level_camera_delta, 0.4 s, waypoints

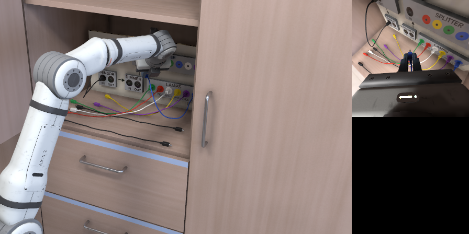R -80 484 1360, -24 67 70, 95 0 33, 11. Base. Camera 655, 2 43 90, 100 -5 0

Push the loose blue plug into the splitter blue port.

R561485521500554500489 B500500500
